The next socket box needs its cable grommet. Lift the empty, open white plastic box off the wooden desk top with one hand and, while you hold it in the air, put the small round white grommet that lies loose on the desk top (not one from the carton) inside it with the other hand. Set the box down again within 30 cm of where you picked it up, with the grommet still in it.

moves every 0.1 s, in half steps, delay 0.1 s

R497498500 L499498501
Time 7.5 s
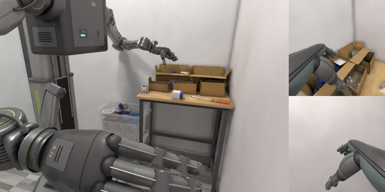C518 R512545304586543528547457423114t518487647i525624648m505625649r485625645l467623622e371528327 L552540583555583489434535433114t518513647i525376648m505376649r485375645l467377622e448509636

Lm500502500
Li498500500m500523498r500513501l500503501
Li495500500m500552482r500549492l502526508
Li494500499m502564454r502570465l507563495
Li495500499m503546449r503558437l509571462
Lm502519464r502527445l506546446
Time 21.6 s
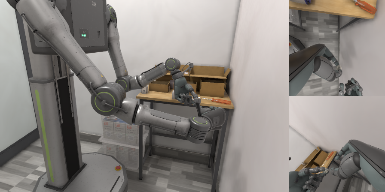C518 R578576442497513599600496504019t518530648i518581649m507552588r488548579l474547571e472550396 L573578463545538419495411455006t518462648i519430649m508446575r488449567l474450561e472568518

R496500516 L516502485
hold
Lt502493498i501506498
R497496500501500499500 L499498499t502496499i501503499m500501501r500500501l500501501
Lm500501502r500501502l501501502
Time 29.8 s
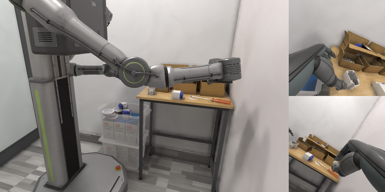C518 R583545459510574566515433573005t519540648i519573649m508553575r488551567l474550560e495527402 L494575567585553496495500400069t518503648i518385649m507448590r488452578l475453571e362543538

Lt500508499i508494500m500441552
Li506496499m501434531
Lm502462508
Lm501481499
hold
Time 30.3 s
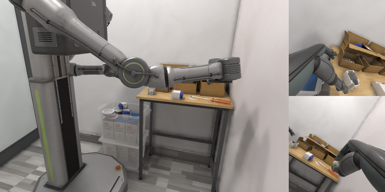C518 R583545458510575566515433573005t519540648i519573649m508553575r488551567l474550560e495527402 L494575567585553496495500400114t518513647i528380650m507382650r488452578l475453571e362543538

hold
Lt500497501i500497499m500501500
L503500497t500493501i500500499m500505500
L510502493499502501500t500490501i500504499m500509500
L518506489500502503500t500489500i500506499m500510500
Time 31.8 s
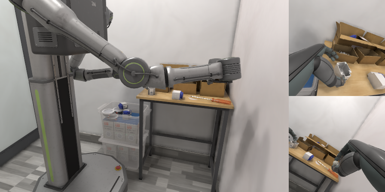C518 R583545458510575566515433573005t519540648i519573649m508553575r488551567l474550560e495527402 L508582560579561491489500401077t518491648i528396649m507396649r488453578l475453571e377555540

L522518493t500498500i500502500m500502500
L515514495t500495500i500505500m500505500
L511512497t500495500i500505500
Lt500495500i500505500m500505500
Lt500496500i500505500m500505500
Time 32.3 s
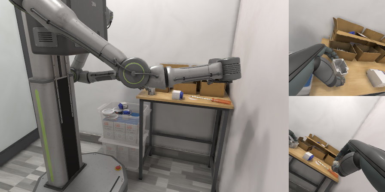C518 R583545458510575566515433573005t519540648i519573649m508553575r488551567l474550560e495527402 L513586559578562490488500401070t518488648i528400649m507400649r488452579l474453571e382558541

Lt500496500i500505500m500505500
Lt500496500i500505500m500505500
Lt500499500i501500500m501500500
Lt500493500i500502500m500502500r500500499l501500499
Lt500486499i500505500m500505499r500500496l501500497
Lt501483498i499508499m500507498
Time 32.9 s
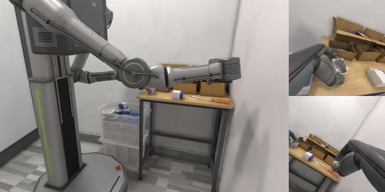C518 R583545458510575566515433573005t519540648i519573649m508553575r488551567l474550560e495527402 L514586559578562490488500401062t518484648i528404649m507405649r488452578l475453571e383559541

Lt501485498m500508498r500500496l501500497
Lt501484498i499510499m500510498r500500496l501499497
R497496500501500499500 L496494499m500509499
R497494500500498497500 L491488498502502504500r500499497l500500497
R497490500498496493500 L498474490503506508500t501483498r500499497l500500497
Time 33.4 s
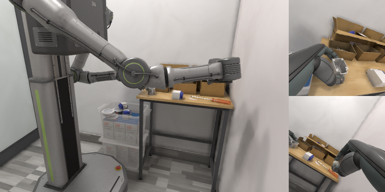C518 R583545459510574566515433573005t519540648i519573649m508553575r488551567l474550560e495527402 L514586559578562490488500401060t518483648i528405649m508406649r489453572l475452566e383559541

R497488500497492489500 L515462478503510511500
R497484500494490486500 L538450464503516511500r500499497l500499497
R499482501494488483500 L562444451506524508500
R499478501492486482500 L580440440507528507500
R499476501491484478500 L591438431509532502500t502483498r499498499l500499499
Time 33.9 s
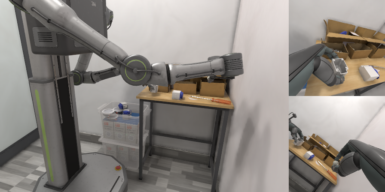C518 R583542459513575564504435576005t519540648i519573649m508553575r488551567l474550560e497525402 L520578552572568484477502403060t518483648i528405649m508406649r489451568l474452561e390562541

R499472501490482475500 L595440427510532501500
R499470501490480472500 L597440424510532501500
R499470501489480471500 L597444421510532501500
R500470500489480471500 L597446418510532501500
R500472500490482475500 L594448416511534502500
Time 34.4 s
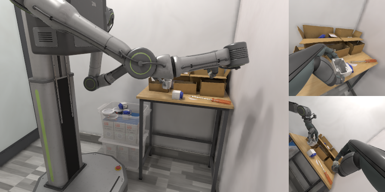C518 R584537459519577561482442579005t519540648i519573649m508553575r488551567l474550560e500519402 L541566536566571473455508411060t519483648i528405649m508406649r488450567l474451561e415571539

R497474500491484478500 L594450413511534502500
R497478500492486482500 L591456407512534505500
R497480500494488483500 L589462403512534508500
R500484500495490487500 L586466397512534511500
R499486499497492489500 L582470393512536514500
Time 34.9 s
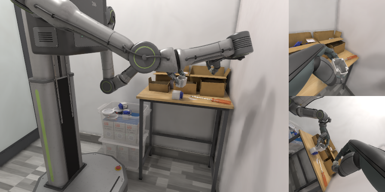C518 R585532459525577558465451580005t519540648i519573649m508553575r488551567l474550560e503515403 L560557516555576465435513425060t519483648i528405649m508406649r488450567l474451561e444574533

R497490500498494493500 L576472388512536516500
R496494499 L572474384513536518500
L565474380512536519500
L557472379512536519500
L546470388512534519500
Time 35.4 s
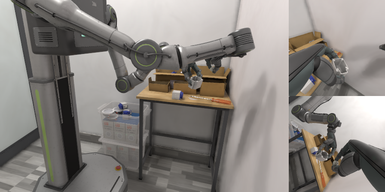C518 R585531459526577558460454579005t519540648i519573649m508553575r488551567l474550560e504513403 L576553492534585461416509446060t519483648i528405649m508406649r488450567l474451561e472568522

L537468401509530517500
L527468421506522514500
L516466441505514510500
L507472463503508506500
L502480480
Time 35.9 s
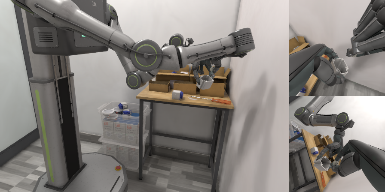C518 R585531459526577558460453579005t519540648i519573649m508553575r488551567l474550560e504513403 L582547473517591462407502462060t519483648i528405649m508406649r488450567l474451561e490559511

hold
hold
hold
R496506507499500499500
R496516516
R495528526
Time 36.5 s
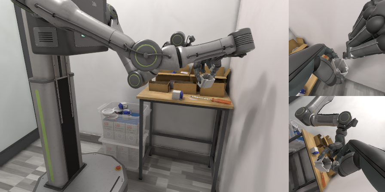C518 R585531459526577558460454579005t519540648i519573649m508553575r488551567l474550560e504513403 L583546472516591462407501463060t519483648i528405649m508406649r488450567l474451561e493557510

R494534530497500500500
R493534529
R494530524497502500500t501508498i500492498 L497498500
R494524519499502499500t500503499i500497499 L497498500
R495518514t500499500i500501500
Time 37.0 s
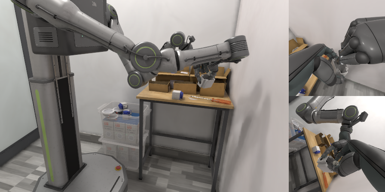C518 R585538465526578557460455580005t519540648i519573649m508553575r488551567l474550560e503515407 L583546472516591462407501463060t519483648i528405649m508406649r488450567l474451561e493557510

hold
Rt500499500i500501500
Rt500499500
Rt500497500i500502500
hold
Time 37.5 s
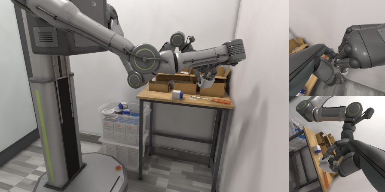C518 R585541467527578557461455580008t519539648i519575649m508553575r488551567l474550560e502516409 L583546472516591462407501463060t519483648i528405649m508406649r488450567l474451561e493557510

Rt500496500
Ri500502500
Rt500496501
hold
Ri500502500
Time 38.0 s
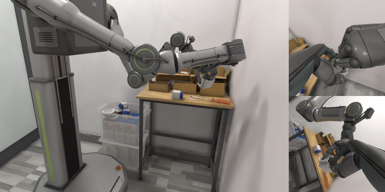C518 R585541467527578557461455580010t519537647i519576649m508553575r488551567l474550560e502516409 L583546472516591462407501463060t519483648i528405649m508406649r488450567l474451561e493557510

Rt500490501i500507500m500499504r500499502l501498502
Rt500489500i500508500m500499507r501496504l500499504
Rt500488501i499508501m500500507r500498507l501498507
R496498502t500497500i499506501m500500507r500499504
Rt499503500i499501501m500499508r500500508l501498506
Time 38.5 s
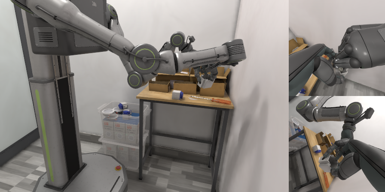C518 R585541466527578557461455580022t519527648i519581649m508552581r488548571l474548565e502516409 L582546472516591462407501463060t518483648i528405649m508406649r488450567l474451561e493557510

Rt500507499i500499500m500499505r500500505
Rt500510498i500495499m499500500r500500502l500500501
Rt501512498i501492498m500500496r500500496l501501497
hold
Rt500506499i500496499m500500496r500500497l501501497
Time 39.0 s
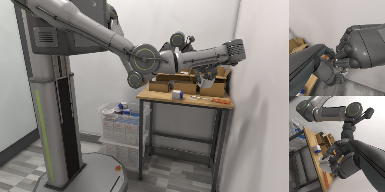C518 R585541467527578557461455580012t518535647i519577648m507552585r488548576l475547569e502516409 L583546472516591462407501463060t518483648i528405649m508406649r488450567l474451561e493557510

R494496500t500494501i499506502m500500503r500500502l500500502 L497500500
R495488493t499492501m500500503l500499503 L497506506
R494480483 L496514516499498499500
R490470469t500498500m500500503r500500503l500500502 L491522533497494494500
R486466457501500501500i499502500 L486526547494490492500
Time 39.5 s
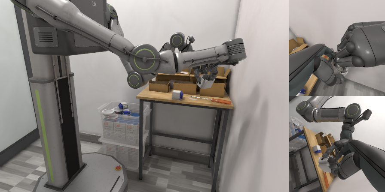C518 R584540466527578557461455580018t518530648i518580649m508551586r488548576l475546570e502516408 L582547473517591462407501463060t519483648i528405649m508406649r488450567l474451561e492558511

R478464444t500497500i499505500l500500501 L479528567491484486500
R473464435502498504500t500493500i499508500 L469530583489478482500
R472466433t500490500i500510500 L457530599486472479500
R472466436t500490500i500510500 L445526607483470477500
R475470442499500499500 L435522612483468477500
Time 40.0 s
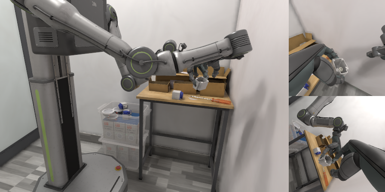C518 R580532453525578557461454580031t518522648i518590649m508551588r488548579l475546571e500519398 L578554490533585458414508450060t519483648i528405649m508406649r488450567l474451561e474568524

R480472451500500497500i500503500 L427520612485468478500
R484476464 L421520607485468481500
R489480474500500497500 L416520602487468482500
R492488485 L413522600487470485500
R494494492 L411524597487470488500
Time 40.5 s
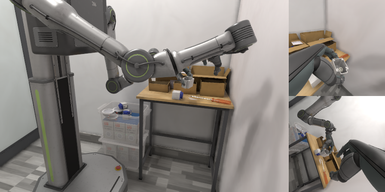C518 R577527445527578557460455580038t517517648i518595649m508551588r488548579l475546571e499520393 L565557511553574459428513432060t519483648i528405649m508406649r488450567l474451561e451573535

L406528593488470492500
L406532590488470495500
L404538586489472498500
R499498499 L406542582489472500500
L404546580490472502500
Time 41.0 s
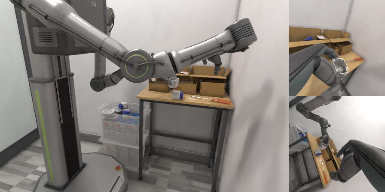C518 R577527444527578557460455580038t517517648i518595649m508551588r488548579l475546571e498521392 L546563531565567465445510417060t519483648i528405649m508406649r488450567l474451561e422572544

L405548576492472503500
L407550572492472503500
L411550567492472503500
L419550558492476500500
L433546549493480499500
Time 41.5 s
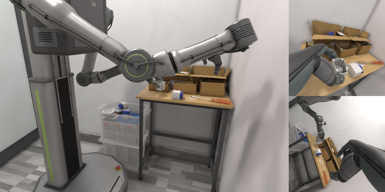C518 R577527444527578557460455580038t517517648i518595649m508551588r488548579l475546571e498520392 L527574548570566474463502407060t519483648i528405649m508406649r488450567l474451561e397565550

L452542534496484496500
L468536523497488492500
L482530511
L492524503t501483498m499509498r500499499
L496520502
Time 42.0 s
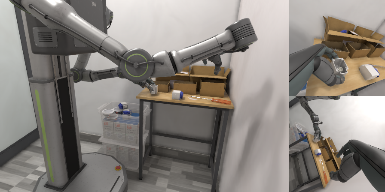C518 R577527444527578557460455580038t517517648i518595649m508551588r488548579l475546571e499520392 L517583556575562480474500403060t519483648i528405649m508406649r488450567l474451561e384559549

L497514500
L497510500
L499506499
hold
hold
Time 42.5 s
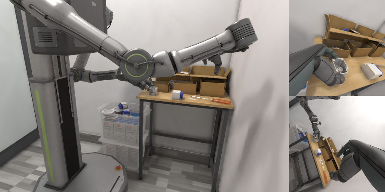C518 R577527444527578557460455580038t517517648i518595649m508551588r488548579l475546571e499520392 L517586556575562480474500403060t519483648i528405649m507406649r488449567l474451561e384559549

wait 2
L497498500t500487499i500506500m500506499
Lt500496500i500502500m500502500
Lt500501500i500499500m500499500
L497498500
Li500499500m500499500
L496496502t500501500i500499500m500499500
L493494502t500503500i500497500m500497500
L486492503t500507500i500494500m500493500r500502503l500501502
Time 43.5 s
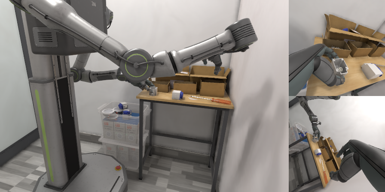C518 R577527444527578557460455580038t517517648i518595649m508551588r488548579l475546571e499520392 L517586556575562480474500403066t518487648i528403649m507403649r488449567l474451561e383558549

L476488505t500509500i500491500m500491500r500503504l500501504
L463482507500500497500t500509500i500490500m500490500r500502507l501503505
L451478512498500493500i500494500l501502506
L440474515498500490500r500500503l500500504
L429474518495500487500r500500502l501500504
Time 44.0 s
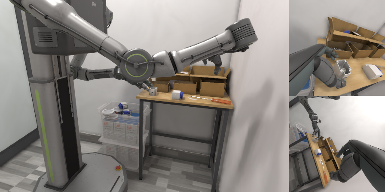C518 R577527444527578557460455580038t517517648i518595649m508551588r488548579l475546571e499520392 L510583558577561479474500403087t518497648i528392649m507392649r488452574l474454567e378555549

L422474520497500486500r500500502l501500502
L420474519495500485500r500500502l501500502
L423476519497500486500r500500502
L431480516497500486500r500500502l500500501
L441484514497500489500
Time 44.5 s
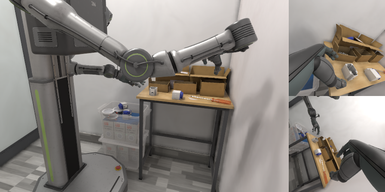C518 R577527444527578557460455580038t517517648i518595649m508551588r488548579l475546571e499520392 L493577562583552478474500403088t518498648i528392649m507391649r488452577l475453571e358538548

L454488512r500500501
L465490508498500496500
L479494505
L490496502500500497500
hold
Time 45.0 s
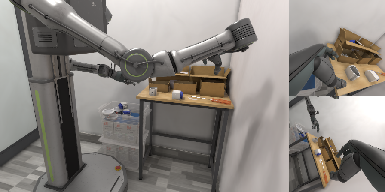C518 R577527444527578557460455580038t517517648i518595649m508551588r488548579l475546571e499520392 L487575564584549477474500403088t518498648i528392649m507391649r488452578l474453571e352532547

L497498500
hold
hold
hold
hold
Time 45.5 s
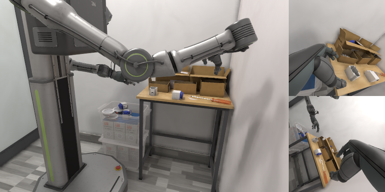C518 R577527444527578557460455580038t517517648i518595649m508551588r488548579l475546571e499520392 L487575564585548477474500403088t518498648i528392649m507391649r488452578l474453571e352531547

hold
hold
hold
hold
hold
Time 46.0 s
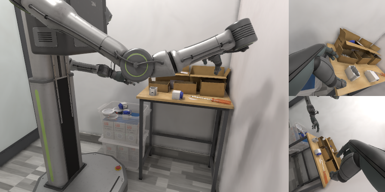C518 R577527444527578557460455580038t517517648i518595649m508551588r488548579l475546571e499520392 L487575564585548477474500403088t518498648i528392649m507391649r488452578l474453571e352531547

done
